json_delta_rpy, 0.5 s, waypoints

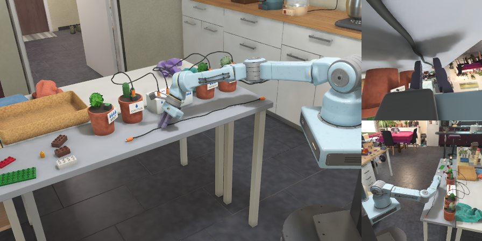R 743 -79 780, 49 34 -80, -57 82 0, 22. Base. Camera 537 1239 1484, 8 -88 -46, -100 -7 -4

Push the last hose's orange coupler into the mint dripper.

{"arm": {"position": {"x": 19.3, "y": 19.4, "z": 21.0}, "rotation": {"roll": -0.2, "pitch": 0.7, "yaw": 1.0}}}
